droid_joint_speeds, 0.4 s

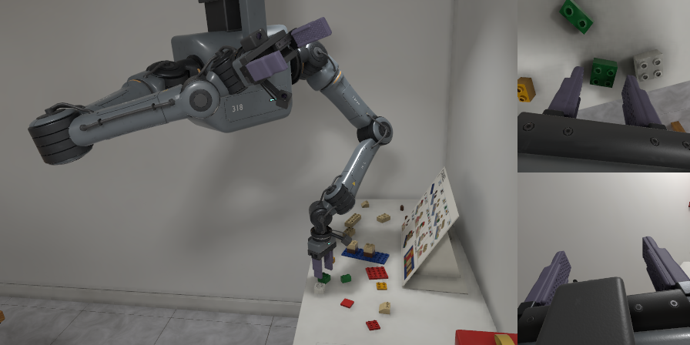R joints 69 68 -64 132 19 -60 85, 583 -264 808, 97 -3 23, 6 -93 -36, 94. L joints 25 36 -93 98 -41 -54 -41, 176 137 42, 0 0 -100, 18 -98 0, 50. Torso joints 611. Base. Camera 1076 -701 848, -78 53 -34, 59 80 -10

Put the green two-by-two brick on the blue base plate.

[0.00, 0.00, 0.00, 0.00, 0.00, 0.00, 0.00, 0.00, 0.00, -0.07, -0.09, -0.20, 0.20, 0.10, -0.16, 0.56, 0.000, 0.000, 0.000, 0.000]
